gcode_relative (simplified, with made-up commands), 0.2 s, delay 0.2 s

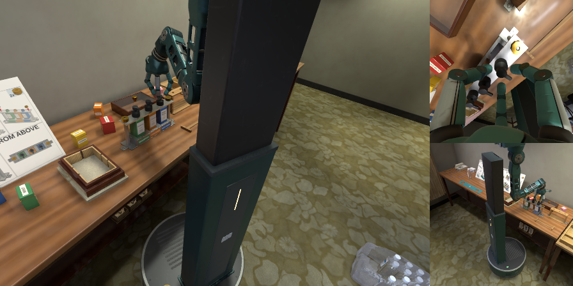R 390 -2 176, -5 -2 -100, -84 -54 5, 39, tips 0 -28 153, 24 14 152, -24 14 153. Base. Camera -463 367 634, 61 -51 -61, -57 -82 12

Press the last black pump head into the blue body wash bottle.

G91 G1 X-28.1 Y-11.5 Z21.1 A0.6 B-1.3 C0.0 S60.4
